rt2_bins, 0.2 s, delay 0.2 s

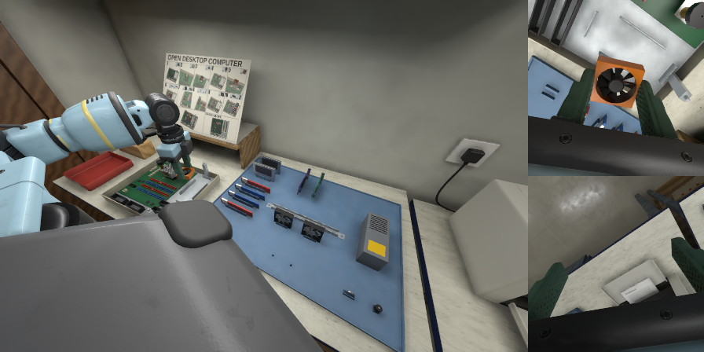R 331 -374 400, 0 0 -100, 0 100 0, 110. L 281 586 127, -1 0 -100, 73 68 -1, 44. Base. Head 49 41. Camera 180 63 508, 49 56 -66, 75 -66 0

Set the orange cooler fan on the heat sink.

0 128 128 128 128 128 128 0 123 166 125 128 127 106 176 128 128 128 128 128
